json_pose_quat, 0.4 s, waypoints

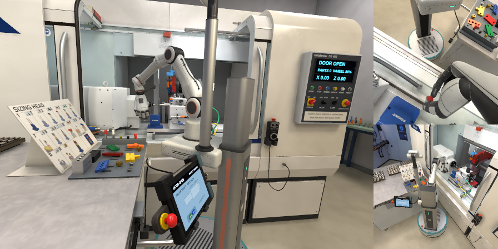R 620 -192 1025, 27 -55 -79, -53 60 -60, 12, tips 29 25 178, 28 56 160, 9 62 105, -14 58 95, -30 54 88. Base. Camera -393 911 1273, 49 -85 -20, -86 -51 4
{"arm": {"position": [0.620, -0.192, 1.025], "rotation": [0.038, -0.309, 0.895, -0.321], "gripper": 0.012, "thumb": [0.029, 0.025, 0.178], "index": [0.028, 0.056, 0.160], "middle": [0.009, 0.062, 0.105], "ring": [-0.014, 0.058, 0.095], "little": [-0.030, 0.054, 0.088]}, "base": [0.000, 0.000, 0.000]}

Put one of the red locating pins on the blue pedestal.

{"arm": {"position": [0.666, -0.249, 0.967], "rotation": [0.052, -0.345, 0.876, -0.333], "gripper": 0.000, "thumb": [0.030, 0.033, 0.178], "index": [0.028, 0.051, 0.157], "middle": [0.009, 0.061, 0.105]}}
